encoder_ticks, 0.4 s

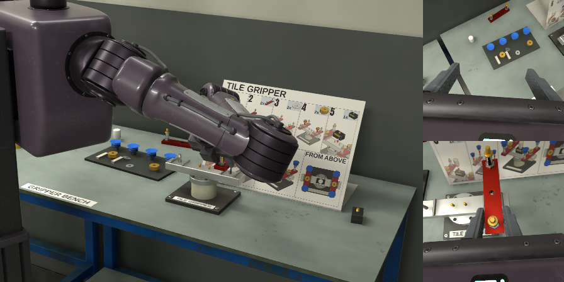R joints 52 58 -71 131 -47 -49 -71, 456 -93 141, 62 27 -73, 39 -92 -1, 29. L joints 101 147 -59 143 -78 30 -94, 256 434 345, 63 -9 -77, -19 -98 -5, 110. Torso joints 765. Base. Camera -486 -1145 714, 61 71 -35, 77 -64 3
2637,2706,1237,3543,1509,1490,1246,29,3198,3718,1379,3676,1161,2389,975,110,765,0,0,2048

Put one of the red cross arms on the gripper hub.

2620,2719,1220,3541,1573,1489,1189,0,3198,3718,1379,3676,1161,2389,975,110,765,0,0,2048
